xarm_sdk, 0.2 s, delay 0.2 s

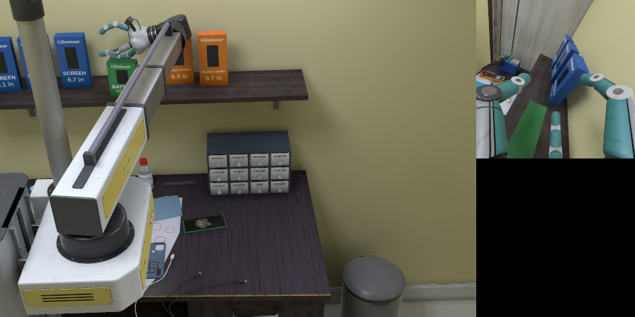R -53 882 598, -97 5 -25, 6 100 -4, 88, tips 0 -53 146, 45 26 147, -44 26 147. Camera 343 -998 1407, 1 83 -56, 100 -3 -2
arm.set_servo_cartesian([-52.6, 881.8, 598.5, -171.1, -75.2, 168.0])
arm.set_gripper_position(524)
arm.move_thumb(0.0, -52.7, 146.4)
arm.move_index(44.7, 25.8, 146.7)
arm.move_middle(-44.2, 25.6, 146.8)

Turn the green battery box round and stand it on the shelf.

arm.set_servo_cartesian([-68.3, 829.8, 648.7, -139.0, -86.9, 135.6])
arm.set_gripper_position(527)
arm.move_thumb(0.0, -52.3, 146.4)
arm.move_index(45.1, 25.9, 146.7)
arm.move_middle(-44.6, 25.7, 146.8)
